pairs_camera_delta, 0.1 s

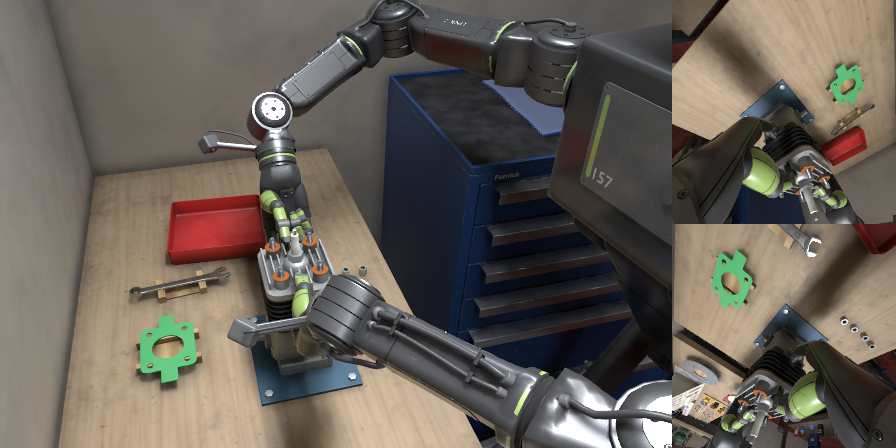R -75 36 892, 25 64 -73, -3 75 66, 64, tips 15 26 124, 24 104 125, 6 104 126, -10 41 58, -22 41 52. L -48 94 809, -24 -46 85, -3 -88 -48, 64, tips 15 -25 124, 24 -105 125, 6 -104 125, -10 -40 60, -21 -39 55. Base. Camera 706, 0 -82 -57

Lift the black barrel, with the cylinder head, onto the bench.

R: position x=+0 y=-10 z=-8 rotation rx=-0.4 ry=+0.0 rz=+0.0 grip=-26 thumb thumb_x=+3 thumb_y=+25 thumb_z=-8 index index_x=-1 index_y=-18 index_z=+3 middle middle_x=+0 middle_y=-17 middle_z=+0 ring ring_x=+0 ring_y=+1 ring_z=-1 little little_x=+0 little_y=+0 little_z=+0 | L: position x=+0 y=-11 z=-7 rotation rx=+0.4 ry=-0.2 rz=+0.3 grip=-23 thumb thumb_x=+2 thumb_y=-24 thumb_z=-7 index index_x=-1 index_y=+19 index_z=+4 middle middle_x=+0 middle_y=+17 middle_z=+1 ring ring_x=+0 ring_y=-1 ring_z=-3 little little_x=+0 little_y=+0 little_z=-2 | base forward=+0 left=+0 turn_left=+0.0
